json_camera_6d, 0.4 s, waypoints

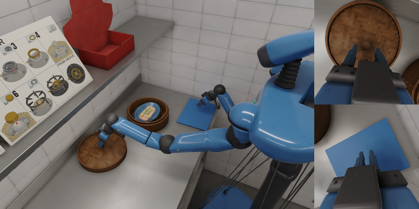R 307 -4 1676, -42 40 82, 66 -49 57, 17. L -321 220 1382, -37 61 70, 35 -60 72, 55. Base. Camera 1155, -1 -77 -64
{"right": {"position": [0.307, -0.004, 1.676], "rotation": [-0.624, -0.779, 0.056, 0.659, -0.486, 0.574], "gripper": 0.017}, "left": {"position": [-0.321, 0.220, 1.382], "rotation": [-0.858, -0.513, -0.005, 0.354, -0.599, 0.718], "gripper": 0.055}, "base": [0.000, 0.000, 0.000]}

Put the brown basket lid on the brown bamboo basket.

{"right": {"position": [0.306, -0.003, 1.676], "rotation": [-0.625, -0.779, 0.057, 0.659, -0.486, 0.574], "gripper": 0.017}, "left": {"position": [-0.339, 0.241, 1.406], "rotation": [-0.866, -0.499, -0.034, 0.321, -0.607, 0.727], "gripper": 0.055}, "base": [0.000, 0.000, 0.000]}
